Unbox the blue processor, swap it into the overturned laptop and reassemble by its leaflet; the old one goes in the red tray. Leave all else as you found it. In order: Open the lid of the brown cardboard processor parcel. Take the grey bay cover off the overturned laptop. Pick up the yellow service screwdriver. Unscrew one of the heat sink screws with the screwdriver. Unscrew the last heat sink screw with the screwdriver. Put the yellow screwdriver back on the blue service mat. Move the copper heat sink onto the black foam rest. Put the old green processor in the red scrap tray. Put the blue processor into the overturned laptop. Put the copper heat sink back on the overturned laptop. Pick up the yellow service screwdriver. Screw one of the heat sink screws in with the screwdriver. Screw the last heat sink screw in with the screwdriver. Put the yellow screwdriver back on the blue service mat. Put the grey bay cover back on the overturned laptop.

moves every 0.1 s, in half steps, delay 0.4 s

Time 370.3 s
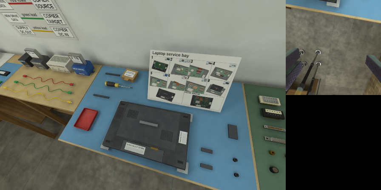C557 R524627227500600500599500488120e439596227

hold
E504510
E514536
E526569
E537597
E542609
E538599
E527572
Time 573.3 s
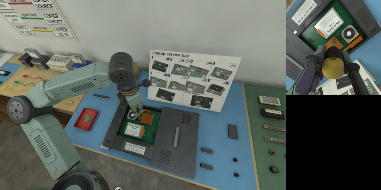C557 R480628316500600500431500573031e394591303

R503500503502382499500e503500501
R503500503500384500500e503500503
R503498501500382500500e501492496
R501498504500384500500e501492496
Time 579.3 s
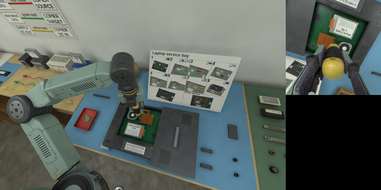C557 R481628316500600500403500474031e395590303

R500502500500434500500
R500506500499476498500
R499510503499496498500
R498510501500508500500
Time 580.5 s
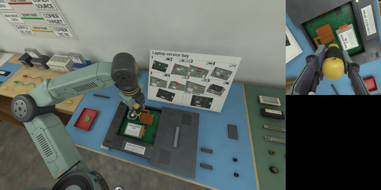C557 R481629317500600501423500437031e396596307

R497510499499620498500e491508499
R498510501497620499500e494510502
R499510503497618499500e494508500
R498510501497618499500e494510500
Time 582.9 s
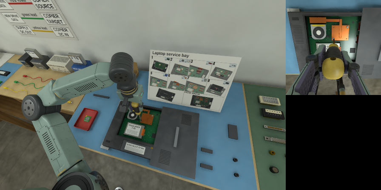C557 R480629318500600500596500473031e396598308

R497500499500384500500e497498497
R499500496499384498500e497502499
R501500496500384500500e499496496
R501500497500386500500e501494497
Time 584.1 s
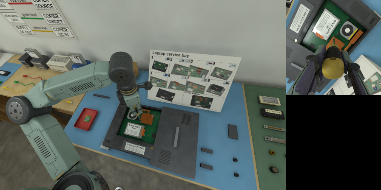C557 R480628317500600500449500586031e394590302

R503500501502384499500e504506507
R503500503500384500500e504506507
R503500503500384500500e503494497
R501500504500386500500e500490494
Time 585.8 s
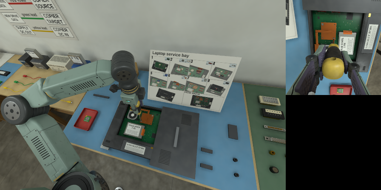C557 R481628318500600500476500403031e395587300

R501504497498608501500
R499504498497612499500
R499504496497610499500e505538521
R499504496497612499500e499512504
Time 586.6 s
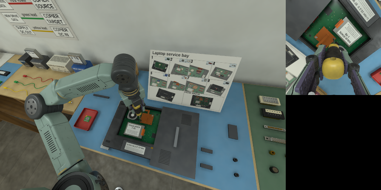C557 R481630317500600501404500471031e397599309

R497506499498612501500e495502498
R498506501498610501500e496508501
R496506501498612501500e496510501
R497506503497612499500e496504499
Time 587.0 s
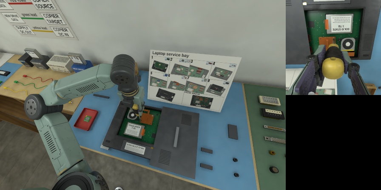C557 R480630316500600501413499550031e396599309

R499506503498610501500e495500498
R499506503498612501500e498504501
R499506503498610501500e499508503
R501506504498612501500e498502501
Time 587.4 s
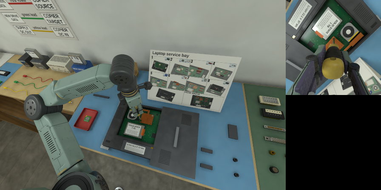C557 R480630317500600501477499597031e395600309

R501506504498614501500e500500500
R501506502498610501500e499506503
R501506502498614501500e499508504
R503506501498606501500e499496498
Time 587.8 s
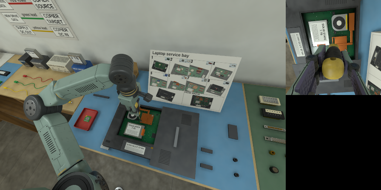C557 R479630317500600501555499583031e395600309

R503506501498570501500e499494496
hold
hold
hold
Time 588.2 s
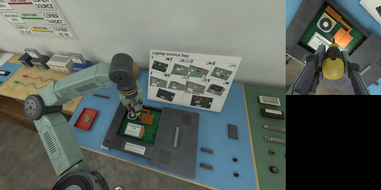C557 R480630318500600501598500518031e395599309

R500490500
R501476502
R496464514500494500500
R494456532502480499500
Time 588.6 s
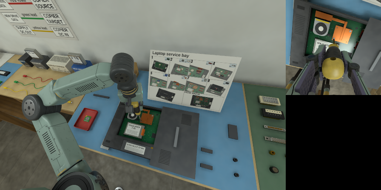C557 R480630318500600501600500499031e395599308

R489472559502462499500
R487498585500448500500
R485504598500438500500
R483502603502432499500e514480497
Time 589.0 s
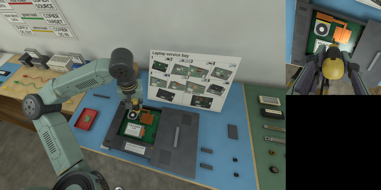C557 R479624321500600500600500506031e397596308

R482500608503430501500e521478499
R482500608503432501500
R484502607502432499500
R483504605502434499500
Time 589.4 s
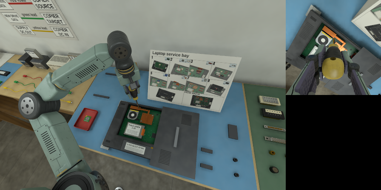C557 R476624342500600499588500548031e399593307

R484506594503440501500
R486512581503446501500
R490532558504462501500
R493552536503478501500
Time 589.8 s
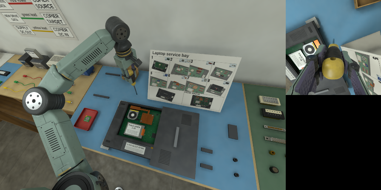C557 R473624365501600499553501584031e407591310

R497556516
R494548506500496500500
R479528505
R459514510
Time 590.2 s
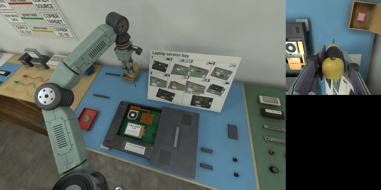C557 R470630378500600500527500596031e411594314

R442508516
R430514518
R424522520
R426530519
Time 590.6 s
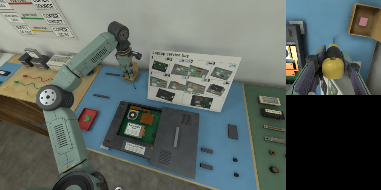C557 R466637379501600500525500597031e407597314

R432536517
R436538518
R438544517
R444548515
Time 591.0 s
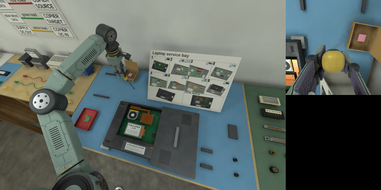C557 R451641383501600500525500597031e400600311

R451554513
R455558511
R463562509
R469562509
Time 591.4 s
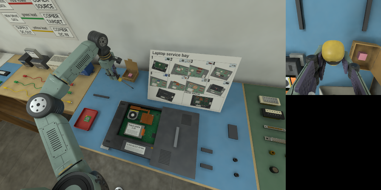C557 R438650387501600500525500597031e393605310

R479554505
R486546503
R492540501
R494534502501502502510
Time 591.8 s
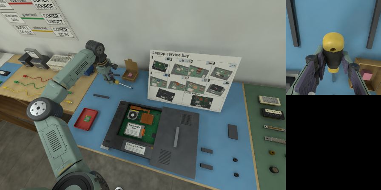C557 R430663389501600500525500597031e389611309

R496520501
hold
R500498500501500502500
hold
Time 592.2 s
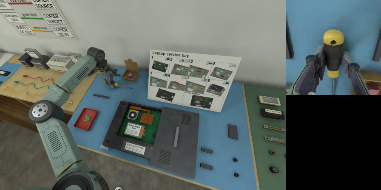C557 R427672390501600500525500597032e387616309

hold
hold
R500492500
R500482500
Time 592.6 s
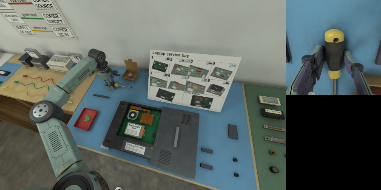C557 R427672390500600500526500597041e387616309

R502468499
R503456497500500500493
R511450490500504500500
R524450477500512500500
R546466455500522500500
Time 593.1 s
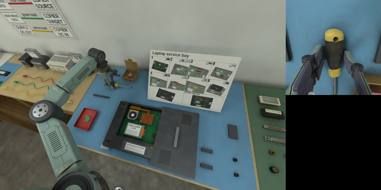C557 R427670390500600500526500597041e387614309

R566482435500532500500
R576492425500536500500
R576496425498536501500
R578496425497536499500
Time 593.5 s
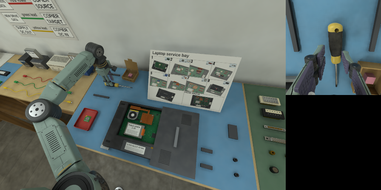C557 R431660386500600500531500595034e387609307

R578494426497536499500e506486500
R580494424497536499500
R580494424500536500500
R581494423499538498500
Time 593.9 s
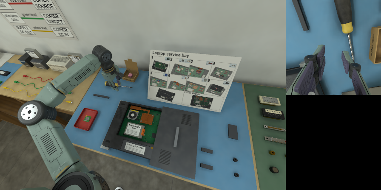C557 R447658370499600501555500583034e385607305

R580494424497538499500
R576494427498536501500
R580494424498536501500
R578494425497536499500
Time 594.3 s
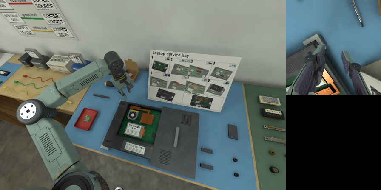C557 R464656354499600501575500566034e388604306

R578494425499536498500
R578494425499536498500
R576494425498536501500
R576494427498536501500
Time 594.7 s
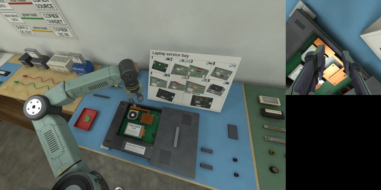C557 R481655337499600501590500543034e396603311

R578494425499536498500
R578494425499536498500
R576492427500536500500
R576494427500536500500
